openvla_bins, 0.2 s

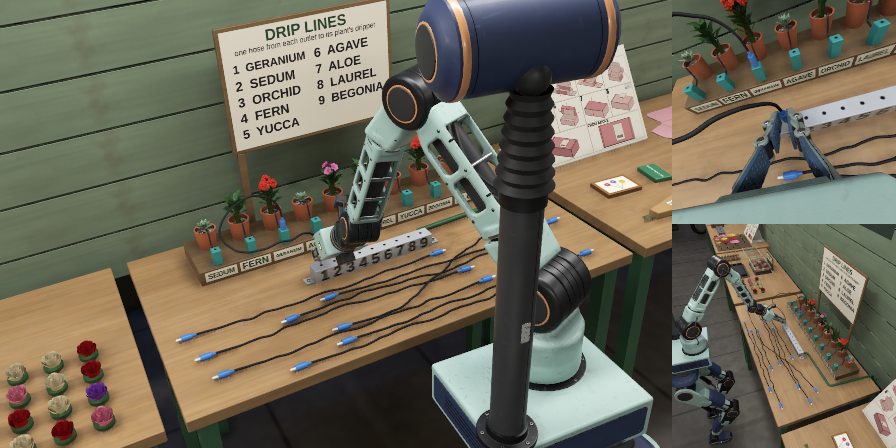R -33 68 1637, -28 22 93, 91 -25 34, 13. Base. Camera 984, -8 -85 -52

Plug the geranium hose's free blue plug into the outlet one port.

128 132 130 128 128 128 0 128 128 128
